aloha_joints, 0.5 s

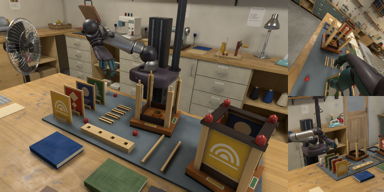R joints 68 71 107 99 -46 72 -37, 485 8 165, 1 2 -100, 31 95 2, 43, tips 15 18 124, 24 76 125, 6 75 125, -10 40 66, -21 39 59. Torso joints 614. Base. Camera 1188 608 493, -79 -44 -44, -50 86 5
[1.187, 1.242, 1.864, 1.721, -0.804, 1.253, -0.645, 0.44, 0.015, 0.018, 0.124, 0.024, 0.076, 0.125, 0.006, 0.075, 0.125, -0.010, 0.040, 0.066, -0.021, 0.039, 0.059, 0.614, 0.000, 0.000, 0.000]

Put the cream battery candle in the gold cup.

[1.548, 1.346, 1.829, 1.968, -0.889, 1.177, -0.642, 0.45, 0.015, 0.018, 0.124, 0.024, 0.076, 0.125, 0.006, 0.076, 0.125, -0.010, 0.040, 0.066, -0.021, 0.039, 0.059, 0.615, 0.000, 0.000, 0.000]
